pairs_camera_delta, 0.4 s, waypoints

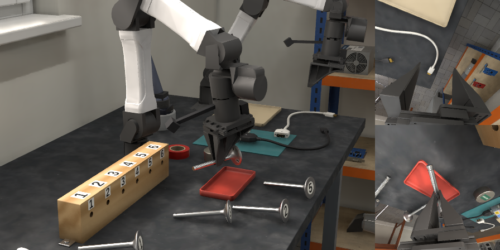R 66 79 1394, 15 90 41, -53 -28 80, 9. L 387 -137 1956, -10 96 28, 27 -24 93, 75. Camera 557, 1 -95 -30

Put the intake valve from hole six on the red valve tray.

R: position x=+18 y=+7 z=+3 rotation rx=+0.3 ry=-15.5 rz=-5.4 grip=-9 | L: position x=+0 y=+0 z=+0
